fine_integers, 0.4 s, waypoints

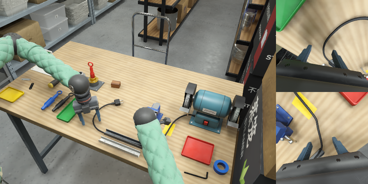R 740 10 28, 22 11 -97, 9 -99 -9, 68. L 539 250 28, 6 -20 -98, 97 -22 10, 68. Camera 437 -477 833, 33 67 -66, 90 -44 0
74006,971,2835,-30185,-1198,-3505,6765,53946,25006,2801,23091,18346,-1137,6828

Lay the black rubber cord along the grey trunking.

73258,359,9611,-30189,-1222,-3882,6765,56314,24931,9192,23148,18436,502,6828
